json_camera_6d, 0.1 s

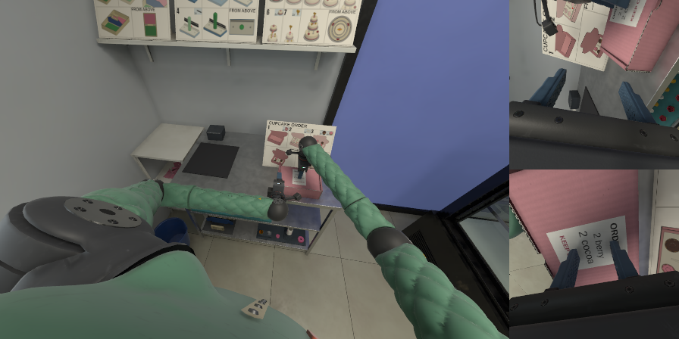R 259 22 997, 0 68 73, 17 -72 67, 47. L 116 63 850, 15 -44 89, -5 89 45, 80. Base. Head 30 46. Camera 840, 0 -69 -72
{"right": {"position": [0.259, 0.022, 0.997], "rotation": [-0.986, -0.123, 0.116, 0.169, -0.724, 0.669], "gripper": 0.047}, "left": {"position": [0.116, 0.063, 0.850], "rotation": [0.987, 0.114, -0.110, -0.053, 0.893, 0.447], "gripper": 0.080}, "base": [0.000, 0.000, 0.000], "head": [0.519, 0.798]}

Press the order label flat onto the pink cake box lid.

{"right": {"position": [0.257, 0.036, 0.996], "rotation": [-0.986, -0.121, 0.119, 0.169, -0.712, 0.682], "gripper": 0.047}, "left": {"position": [0.116, 0.063, 0.850], "rotation": [0.987, 0.114, -0.110, -0.053, 0.893, 0.447], "gripper": 0.080}, "base": [0.000, 0.000, 0.001], "head": [0.517, 0.799]}
